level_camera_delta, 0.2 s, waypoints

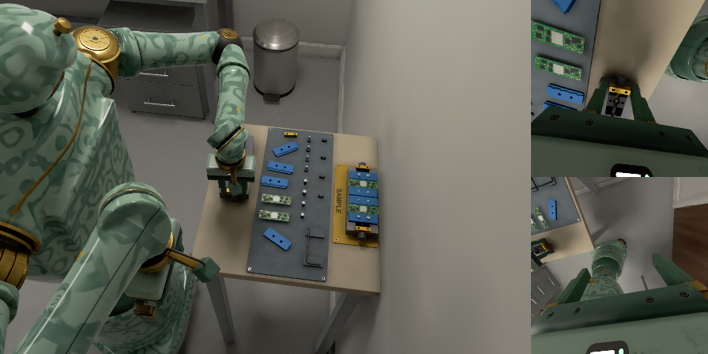R -148 649 228, 0 100 0, -13 0 -99, 110. L -71 913 565, 0 100 0, -100 0 6, 41. Base. Camera 1804, 1 83 55, 100 -1 0

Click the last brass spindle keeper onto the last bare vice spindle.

R500500500 L499494501500500500509 B500500500
